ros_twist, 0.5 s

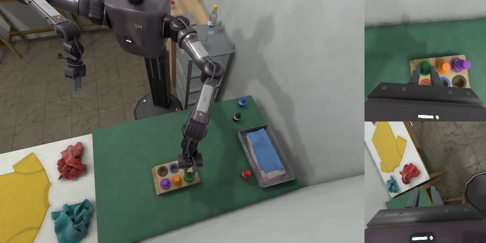R 433 -243 207, 49 -9 -87, -87 -11 -48, 28. L 686 457 109, 41 16 -90, 35 -94 -1, 24. Base. Camera 875 442 996, -45 -10 -89, -27 96 3

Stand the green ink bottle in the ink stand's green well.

right_twist: {linear: {x: 0.000, y: 0.000, z: 0.000}, angular: {x: 0.00, y: 0.00, z: 0.00}}
right_gripper: {position: 0.028}
left_twist: {linear: {x: 0.000, y: 0.000, z: -0.036}, angular: {x: 0.00, y: 0.00, z: 0.00}}
left_gripper: {position: 0.021}
cmd_vel: {linear: {x: 0.000, y: 0.000}, angular: {z: 0.000}}
